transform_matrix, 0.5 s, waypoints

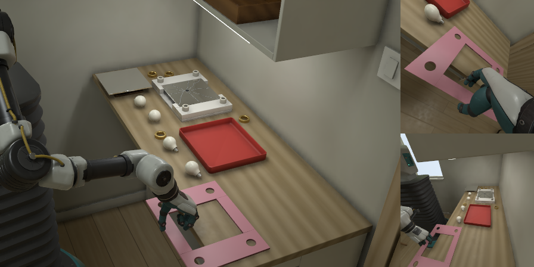R 331 -512 32, -20 3 -98, 97 -16 -20, 50, tips 15 15 125, 24 78 125, 7 81 125, -10 40 66, -21 39 59. Base. Camera -270 -1369 1033, 51 66 -55, 81 -58 6
matrix: 0.165 0.965 -0.202 0.331 0.986 -0.163 0.030 -0.512 -0.004 -0.204 -0.979 0.032; gripper: 0.050; thumb: 0.015 0.015 0.125; index: 0.024 0.078 0.125; middle: 0.007 0.081 0.125; ring: -0.010 0.040 0.066; little: -0.021 0.039 0.059
base: 0.000 0.000 0.000

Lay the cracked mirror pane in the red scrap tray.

matrix: 0.166 0.967 -0.193 0.330 0.986 -0.163 0.030 -0.512 -0.003 -0.195 -0.981 0.048; gripper: 0.049; index: 0.024 0.079 0.125; middle: 0.007 0.079 0.124; ring: -0.010 0.040 0.065; little: -0.021 0.039 0.058
